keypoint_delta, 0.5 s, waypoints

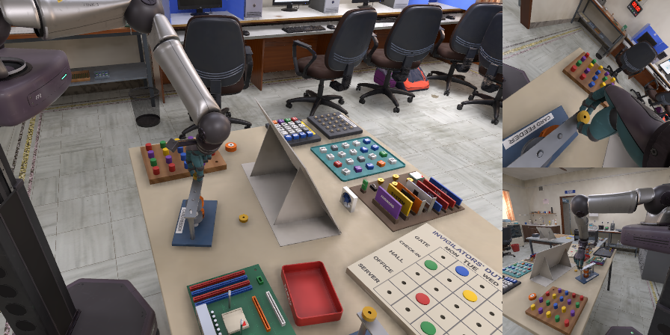R -138 620 845, 0 100 0, -46 0 89, 19, tips 15 28 124, 24 61 126, 6 63 125, -11 43 56, -22 42 51. Camera 749, 2 57 82, 100 -4 0

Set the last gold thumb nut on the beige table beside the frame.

R500490500493501513506501487t501514496i499494498m500494497r500499500l500500500
